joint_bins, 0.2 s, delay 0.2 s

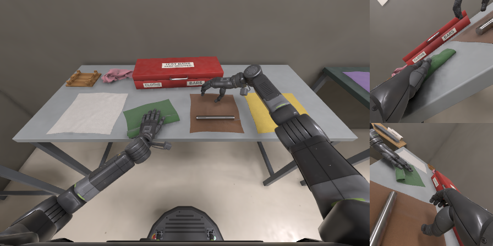R joints 67 21 -46 41 102 -68 -70, 650 -130 926, 11 33 -94, 32 88 34, 62, tips 15 8 124, 21 85 126, 4 85 125, -13 86 121, -27 88 109. L joints 20 33 -46 111 -16 -57 63, 504 142 826, 46 -5 -89, -89 0 -46, 30, tips 56 -104 74, 27 -144 97, 4 -154 102, -18 -145 97, -40 -123 85. Torso joints 309. Base. Head 0 49. Camera 84 0 1395, 64 0 -77, 0 -100 0

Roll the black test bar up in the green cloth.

128 128 128 128 128 128 128 165 128 128 128 128 128 128 128 128 128 128 128 128 128 128 128 128 129 129 136 131 121 125 80 128 128 128 128 128 128 128 128 128 128 128 128 128 128 128 128 128 128 128 128 128
